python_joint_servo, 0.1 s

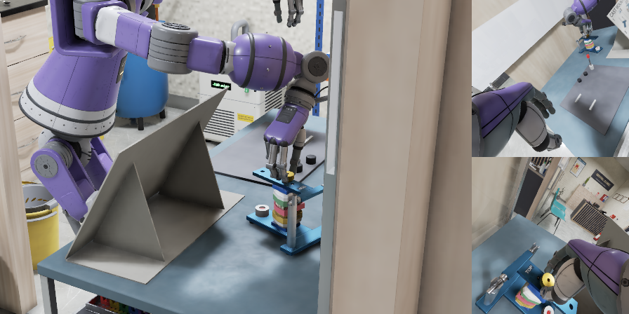R joints 111 48 -101 68 69 -107 138, 523 -430 140, 0 0 -100, -48 -88 0, 23, tips 16 28 124, 24 67 125, 6 64 125, -10 43 56. L joints 83 72 -37 113 96 -79 -7, 448 266 292, 0 0 -100, -71 71 0, 39, tips 15 -20 124, 24 -73 125, 7 -74 126, -10 -41 66. Torso joints 467. Base. Camera 647 -1857 798, -15 90 -40, 99 16 0
right.servo_j([1.938, 0.829, -1.762, 1.193, 1.213, -1.874, 2.407])
right.gripper.move(0.023)
right.move_thumb(0.016, 0.028, 0.124)
right.move_index(0.024, 0.067, 0.125)
right.move_middle(0.006, 0.064, 0.125)
right.move_ring(-0.010, 0.043, 0.056)
left.servo_j([1.440, 1.262, -0.652, 1.979, 1.682, -1.381, -0.119])
left.gripper.move(0.039)
left.move_thumb(0.015, -0.020, 0.124)
left.move_index(0.024, -0.073, 0.125)
left.move_middle(0.007, -0.074, 0.126)
left.move_ring(-0.010, -0.041, 0.066)
torso.move(0.467)
base.move(0.000, 0.000, 0.000)

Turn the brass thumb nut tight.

right.servo_j([1.979, 0.968, -1.821, 1.468, 1.069, -1.705, 2.147])
right.gripper.move(0.030)
right.move_thumb(0.016, 0.023, 0.124)
right.move_index(0.024, 0.071, 0.125)
right.move_middle(0.006, 0.071, 0.125)
right.move_ring(-0.010, 0.041, 0.060)
left.servo_j([1.431, 1.263, -0.657, 1.980, 1.678, -1.374, -0.121])
left.move_index(0.024, -0.074, 0.125)
left.move_middle(0.006, -0.074, 0.126)
torso.move(0.469)
